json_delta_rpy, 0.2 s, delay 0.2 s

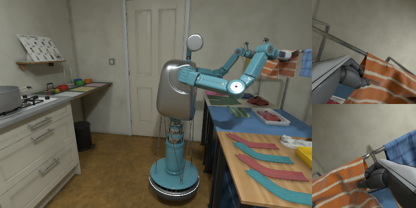R 662 -112 1281, 32 88 -34, 94 -34 0, 0, tips 17 43 126, 24 55 127, 5 49 126. L 663 99 1279, 32 -89 -34, -94 -34 0, 0, tips 15 -40 125, 23 -49 125, 4 -48 125. Base. Camera 72 -1358 1322, -17 94 -29, 98 18 0

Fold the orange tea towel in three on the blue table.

{"right": {"position": {"x": -23.3, "y": -1.6, "z": -5.2}, "rotation": {"roll": 0.0, "pitch": -0.1, "yaw": 1.2}}, "left": {"position": {"x": -23.2, "y": -0.1, "z": -5.9}, "rotation": {"roll": 0.0, "pitch": 0.4, "yaw": -1.1}}}
